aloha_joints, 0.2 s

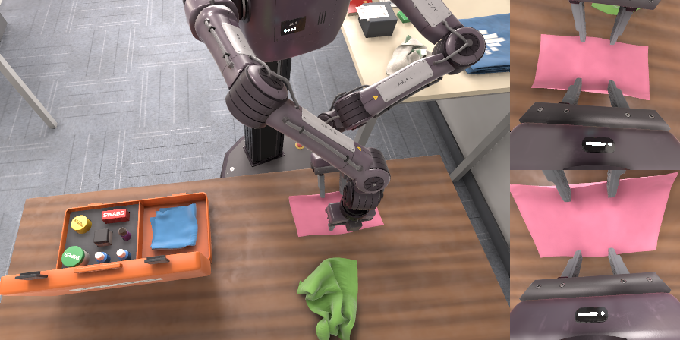R joints 92 3 -127 64 -57 19 -11, 540 -42 33, -5 1 -100, 23 97 0, 50. L joints 70 20 -106 106 -52 -56 -32, 441 -19 36, 55 -14 -82, -23 -97 1, 50. Torso joints 764. Base. Camera 784 -384 939, -47 18 -86, 37 93 -2
[1.217, 0.350, -1.855, 1.844, -0.914, -0.985, -0.564, 0.45, 1.601, 0.051, -2.222, 1.125, -0.992, 0.337, -0.193, 0.45, 0.764, 0.000, 0.000, 0.000]

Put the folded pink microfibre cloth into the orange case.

[1.211, 0.335, -1.885, 1.811, -0.864, -0.987, -0.594, 0.45, 1.576, 0.045, -2.230, 1.108, -0.977, 0.325, -0.196, 0.45, 0.764, 0.000, 0.000, 0.000]
